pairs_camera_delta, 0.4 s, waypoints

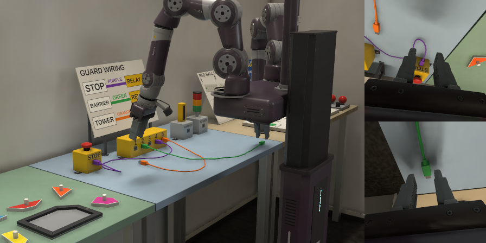R 369 63 2351, 15 87 47, -85 -13 51, 34. L -167 49 1862, -29 89 35, -46 19 -87, 34. Base. Camera 640, 1 -97 -23

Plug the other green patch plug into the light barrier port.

R: position x=-3 y=+28 z=+9 rotation rx=+0.2 ry=-0.1 rz=+0.0 | L: position x=+0 y=+0 z=+0 | base forward=+0 left=+0 turn_left=+0.0
